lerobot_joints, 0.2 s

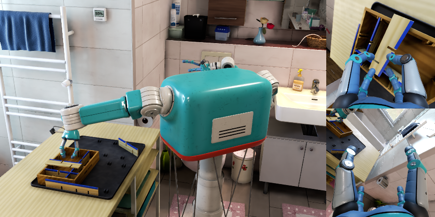R joints 32 37 -10 135 59 -68 100, 442 -119 1201, 59 75 -30, 79 -61 1, 126, tips 0 -73 123, 72 0 123, 0 72 123, -72 0 123. L joints 40 69 -53 80 -111 100 50, 376 552 899, -37 29 -88, 82 55 -16, 40, tips 0 26 123, 27 0 123, 0 -27 123, -27 0 123. Torso joints 531. Base. Camera -1138 797 1754, 83 -41 -38, -43 -90 1
{"right_j1.pos": 31.9, "right_j2.pos": 37.1, "right_j3.pos": -9.9, "right_j4.pos": 135.1, "right_j5.pos": 58.5, "right_j6.pos": -67.6, "right_j7.pos": 99.6, "right_grip.pos": 100, "right_thumb_x.pos": 0.0, "right_thumb_y.pos": -72.5, "right_thumb_z.pos": 123.2, "right_index_x.pos": 72.4, "right_index_y.pos": 0.0, "right_index_z.pos": 123.3, "right_middle_x.pos": 0.0, "right_middle_y.pos": 72.4, "right_middle_z.pos": 123.3, "right_ring_x.pos": -72.4, "right_ring_y.pos": 0.0, "right_ring_z.pos": 123.3, "left_j1.pos": 39.6, "left_j2.pos": 68.5, "left_j3.pos": -52.8, "left_j4.pos": 80.1, "left_j5.pos": -110.8, "left_j6.pos": 99.9, "left_j7.pos": 49.7, "left_grip.pos": 32, "left_thumb_x.pos": 0.0, "left_thumb_y.pos": 26.4, "left_thumb_z.pos": 123.5, "left_index_x.pos": 26.8, "left_index_y.pos": 0.0, "left_index_z.pos": 123.2, "left_middle_x.pos": 0.0, "left_middle_y.pos": -26.8, "left_middle_z.pos": 123.1, "left_ring_x.pos": -26.7, "left_ring_y.pos": 0.0, "left_ring_z.pos": 123.2, "t1.pos": 530.8, "forward.pos": 0.0, "left.pos": 0.0, "turn_left.pos": 0.0}

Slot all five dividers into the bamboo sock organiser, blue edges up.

{"right_j1.pos": 31.9, "right_j2.pos": 37.1, "right_j3.pos": -9.9, "right_j4.pos": 135.1, "right_j5.pos": 58.5, "right_j6.pos": -67.6, "right_j7.pos": 99.6, "right_grip.pos": 100, "right_thumb_x.pos": 0.0, "right_thumb_y.pos": -72.5, "right_thumb_z.pos": 123.2, "right_index_x.pos": 72.3, "right_index_y.pos": 0.0, "right_index_z.pos": 123.3, "right_middle_x.pos": 0.0, "right_middle_y.pos": 72.3, "right_middle_z.pos": 123.3, "right_ring_x.pos": -72.3, "right_ring_y.pos": 0.0, "right_ring_z.pos": 123.3, "left_j1.pos": 40.6, "left_j2.pos": 66.7, "left_j3.pos": -53.2, "left_j4.pos": 77.9, "left_j5.pos": -112.2, "left_j6.pos": 102.2, "left_j7.pos": 58.9, "left_grip.pos": 31, "left_thumb_x.pos": 0.0, "left_thumb_y.pos": 26.7, "left_thumb_z.pos": 123.7, "left_index_x.pos": 27.1, "left_index_y.pos": 0.0, "left_index_z.pos": 123.6, "left_middle_x.pos": 0.0, "left_middle_y.pos": -26.5, "left_middle_z.pos": 123.5, "left_ring_x.pos": -27.1, "left_ring_y.pos": 0.0, "left_ring_z.pos": 123.3, "t1.pos": 530.8, "forward.pos": 0.0, "left.pos": 0.0, "turn_left.pos": 0.0}
